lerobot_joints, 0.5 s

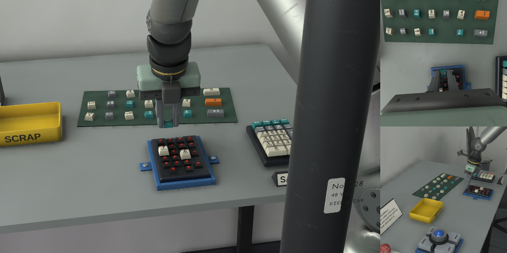R joints -34 40 -18 103 15 29 9, 571 183 62, 20 0 -98, -1 -100 0, 17. Torso joints 514. Camera -424 318 647, 84 -15 -51, -18 -98 0
{"j1.pos": -34.4, "j2.pos": 39.9, "j3.pos": -18.1, "j4.pos": 102.8, "j5.pos": 15.4, "j6.pos": 28.9, "j7.pos": 8.8, "grip.pos": 16, "t1.pos": 514.4}

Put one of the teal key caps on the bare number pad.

{"j1.pos": -34.7, "j2.pos": 39.6, "j3.pos": -17.3, "j4.pos": 106.7, "j5.pos": 15.6, "j6.pos": 25.5, "j7.pos": 8.6, "grip.pos": 13, "t1.pos": 514.4}
